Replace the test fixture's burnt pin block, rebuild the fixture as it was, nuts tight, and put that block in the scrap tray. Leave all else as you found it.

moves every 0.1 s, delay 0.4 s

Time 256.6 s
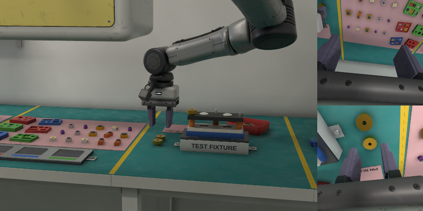C512 R500581542500600500402500521036e562508496 L450520540500600500402500518094e369482533

R501504500
R501508500501500500500
R500511499
R500511499
R500508500
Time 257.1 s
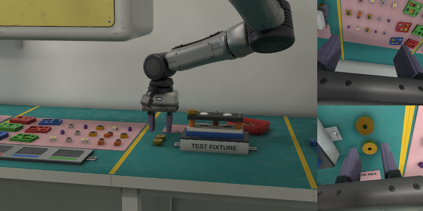C512 R500584542500600500402500518036e561510496 L450520540500600500402500518094e369482533

R500505501
hold
R500501500
R500500500500500500463
hold
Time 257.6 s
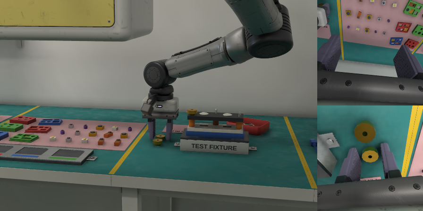C512 R500589542500600500402500518036e560512496 L450520540500600500402500518094e369482533

R500500500
hold
hold
hold
hold
hold
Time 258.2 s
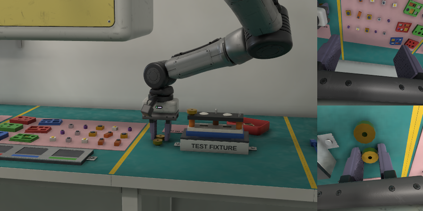C512 R500589542500600500402500518026e560512496 L450520540500600500402500518094e369482533

R500493500
R500486500500499500500
R501477500500493500500
R502470500500484500500
R506469499500469500500e512475504
R509471497499455500500e514472503
R512476496499450500500e514476500
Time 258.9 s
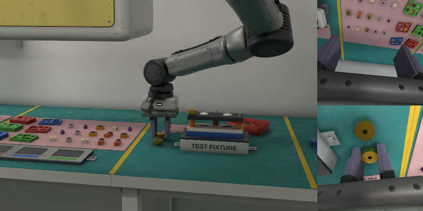C512 R500585542500600500401500516025e562509496 L450520540500600500402500518094e369482533

R513481496500449500500e513481498
R514485496500449500500e513481497
R515487496500448500500e513482496
R515489496500448500500e512485495
R516491495500449500500e512486494
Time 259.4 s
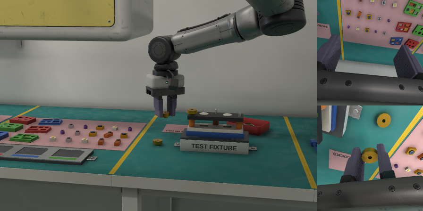C512 R504571541500600500411500455025e568499497 L450520540500600500402500518094e369482533

R516491495500448500500e512485494
R516492495500448500500e512486493
R517493495500448500500e512487492
R517494495500449500500
R518496494500449500500
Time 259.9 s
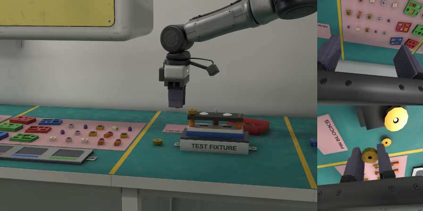C512 R512564539500600500488500401025e575490494 L450520540500600500402500518094e369482533

R519496494500448500500
R521497494500448500500e512490489
R522498494500449500500e513488488
R525500493500452500500
R526502492500457500500
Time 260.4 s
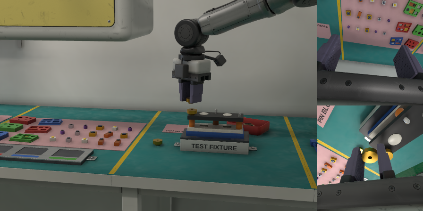C512 R521561536500600500576500434025e581483490 L450520540500600500402500518094e369482533

R520505494500469500500
R511507496500483500500
R504505499500493500500
R501501500
hold
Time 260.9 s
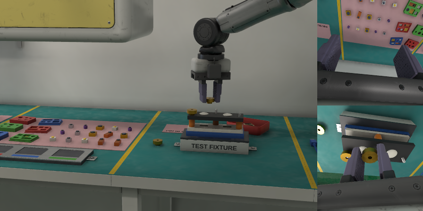C512 R534560532500600500598500520025e589479482 L450520540500600500402500518094e369482533

hold
R500501500500499500500
R500503500
R500504499
R500504500
R500504500
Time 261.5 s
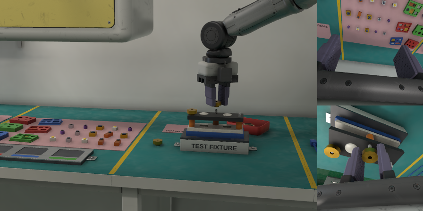C512 R537562531500600500594500535025e590479480 L450520540500600500402500518094e369482533

R500504500
R500505500
R500505500
hold
hold
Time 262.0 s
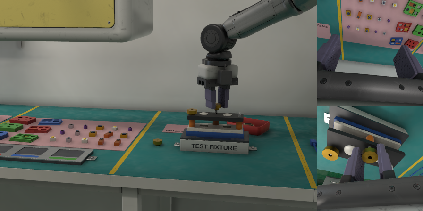C512 R537564531500600500593500536025e590480480 L450520540500600500402500518094e369482533

R500501501501524500500e500499500
R500501501501549500500
R500501501500558500500
R500501501500558500500
R500501501500558500500e501507497
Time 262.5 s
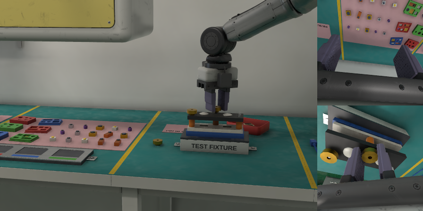C512 R537566531500600500593500536025e589481481 L450520540500600500402500518094e369482533

R501501501500558500500
R501501501500558500500
R501500501500558500500e500504499
R501500500500559500500
R501500500499559500500
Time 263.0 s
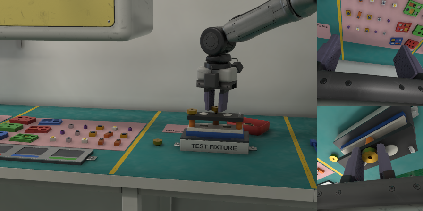C512 R537566531500600500580500441025e590484479 L450520540500600500402500518094e369482533

R501500500499558500500
R501500500500557500500e501505497
R501500500500557500500
R501500500499558500500
R501500500499557500500e501505497
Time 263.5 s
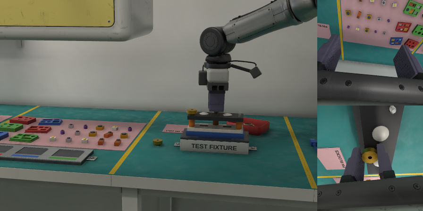C512 R537566531500600500484500401025e590487478 L450520540500600500402500518094e369482533

R501500500500557500500
R501500499500558500500
R501500499500558500500
R500500499500557500500e501504497
R500500500500557500500
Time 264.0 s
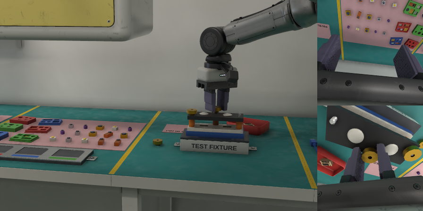C512 R537566531500600500405500468025e591491476 L450520540500600500402500518094e369482533

R500500500500557500500
R500500500500558500500
R500500500500557500500e500506497
R500500500500554500512
R500500500500534500500
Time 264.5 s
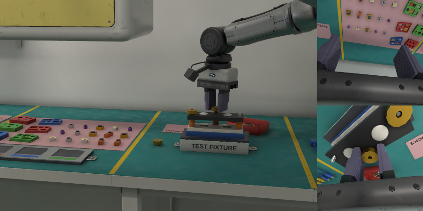C512 R537566531500600500436500577025e591496474 L450520540500600500402500518094e369482533

R500500500500512500500
hold
hold
hold
R500500500500475500500
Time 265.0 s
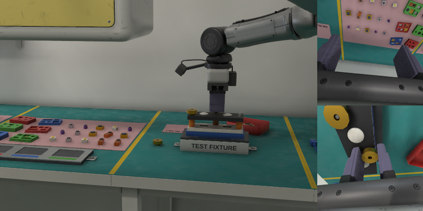C512 R537566531500600500514500599031e591498473 L450520540500600500402500518094e369482533

R500500500500451500500e501491503
R500500500500443500500
R500500501500443500500
R500500500500442500500e500492504
R500500500500442500500
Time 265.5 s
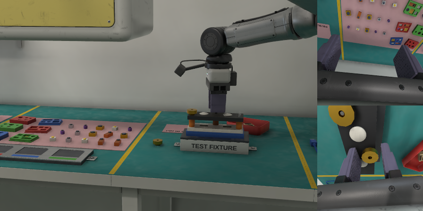C512 R537566531500600500490500599037e591498473 L450520540500600500402500518094e369482533

R500499500500442500500
R500500500500443500500
R499500500500443500500e500493503
R499500500500442500500
R500500500500442500500e499490505
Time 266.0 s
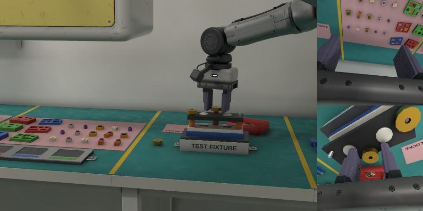C512 R538566531500600500407500537037e591494475 L450520540500600500402500518094e369482533

R500500500500443500500
R500499500500442500500
R500500500500442500500
R500500500500442500500e499492504
R501500500500443500500
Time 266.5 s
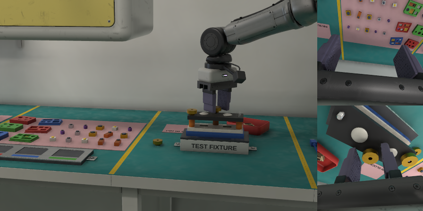C512 R537566531500600500425500434037e591490477 L450520540500600500402500518094e369482533

R501500500500443500500
R500500500500443500500
R499500500500442500500e498491505
R500500500500442500500
R500500500500442500500
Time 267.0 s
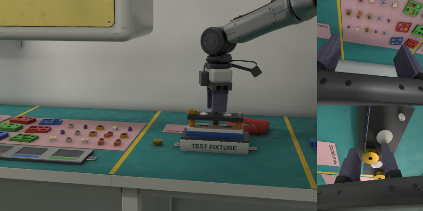C512 R537566531500600500524500403037e590486478 L450520540500600500402500518094e369482533

R500500500500442500500
R500500500500442500500e499492503
R500500500500447500478
R500499500500467500500
R500500500500488500500
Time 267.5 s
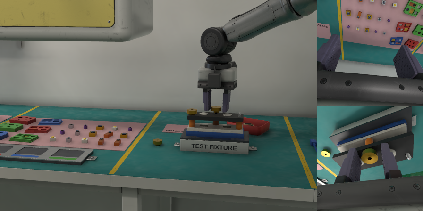C512 R537566531500600500597500477037e590483480 L450520540500600500402500518094e369482533

hold
R500500500500504500500
R501500500500524500500
R501500500500546500500
R501500500500556500500e501503498
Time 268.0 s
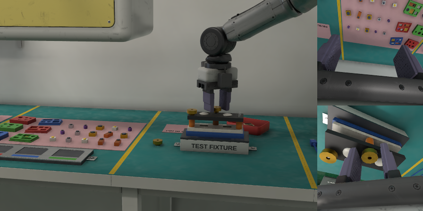C512 R537566531500600500592500539027e589481481 L450520540500600500402500518094e369482533

R501500500500558500500
R501500500500558500500
R501500500500557500500
R501500500500557500500e501504498
R501500500500557500500
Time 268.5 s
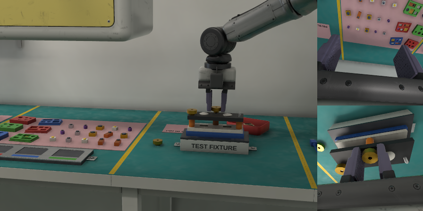C512 R537566531500600500596500472025e589482480 L450520540500600500402500518094e369482533

R501500500500558500500
R501500500500558500500
R501500500500557500500
R501500500499558500500e500505498
R501500500499558500500
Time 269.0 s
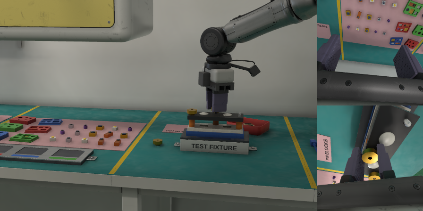C512 R537566531500600500508500400025e590487478 L450520540500600500402500518094e369482533

R501500500500557500500
R501500500500557500500e501505497
R501500500500557500500
R501500500500558500500
R501500500500558500500e500507497
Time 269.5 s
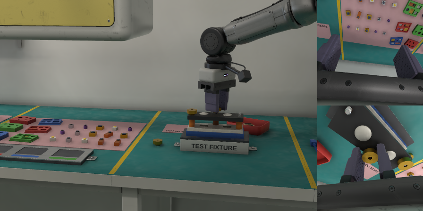C512 R537566531500600500415500447025e591490476 L450520540500600500402500518094e369482533

R501501500500557500500
R501501500500558500500
R501501500500558500500e500506497
R501501500500557500500
R501501500500557500500
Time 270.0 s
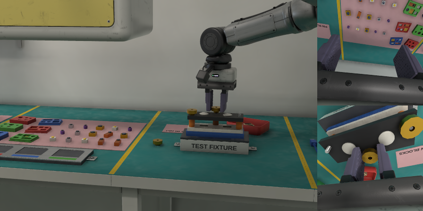C512 R537566531500600500409500541025e591493475 L450520540500600500402500518094e369482533

R501501500500553500512e500506497
R501501500500533500500
R501501500500512500500
hold
hold
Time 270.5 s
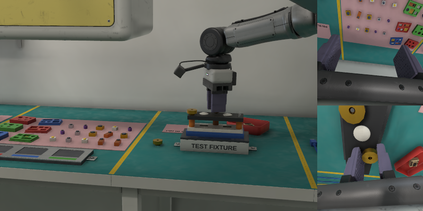C512 R537566531500600500503500600025e591498473 L450520540500600500402500518094e369482533

hold
hold
hold
R500499500500476500500
R500499500500451500500
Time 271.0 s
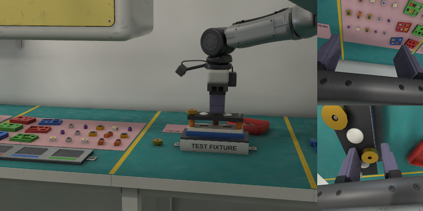C512 R538566531500600500513500599037e591498473 L450520540500600500402500518094e369482533

R500500500500443500500e501490504
R500500500500443500500
R500499501500442500500
R500500500500442500500
R500501499500443500500e500493503
R500500500500443500500
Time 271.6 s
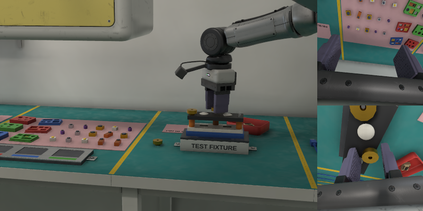C512 R537566531500600500448500585037e591495474 L450520540500600500402500518094e369482533

R500499501500443500500
R500500500500442500500e499493504
R500500500500443500500
R500500500500443500500
R500499500500442500500e499492504
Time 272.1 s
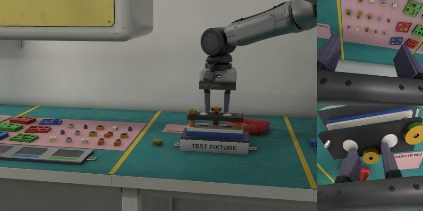C512 R537566531500600500400500493037e591492476 L450520540500600500402500518094e369482533

R500500500500442500500
R500500500500443500500
R500500500500443500500e499492504
R500500500500443500500
R500499500501443500500
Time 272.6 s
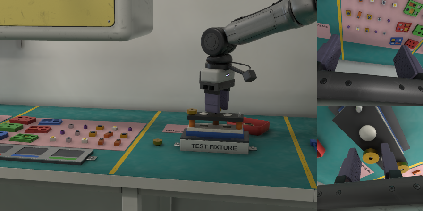C512 R537566531500600500451500413037e591488477 L450520540500600500402500518094e369482533

R500499500501443500500
R500500500500442500500e498493504
R500500500500442500500
R500500501500442500500
R500500500500443500500e498493504
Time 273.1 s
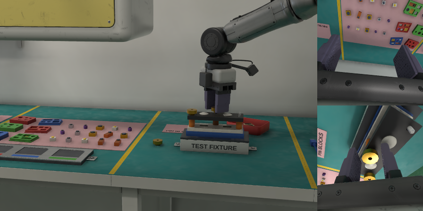C512 R537566531500600500554500416037e590485479 L450520540500600500402500518094e369482533

R499500500500447500478
R500500500500467500500
R500500499500488500500
hold
R500500500500504500500
